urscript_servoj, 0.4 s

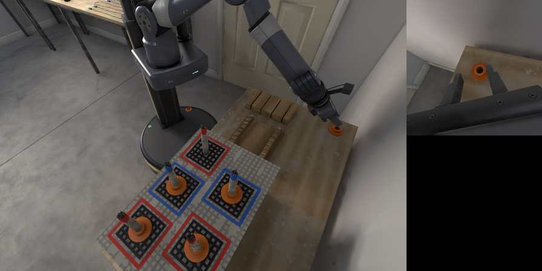R joints -28 73 57 -110 -21 -89, 660 403 68, 40 60 -70, 83 -56 -1, 44. Torso joints 473. Base. Camera 850 -226 609, -56 27 -79, 50 86 -6
servoj([-0.4844, 1.2722, 0.9986, -1.9192, -0.3741, -1.5507])
rq_move(152)
set_torso([0.473])
set_base([0.000, 0.000, 0.0000])

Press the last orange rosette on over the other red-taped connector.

servoj([-0.4826, 1.2911, 0.9788, -1.9045, -0.3769, -1.5651])
set_base([0.000, 0.000, 0.0001])
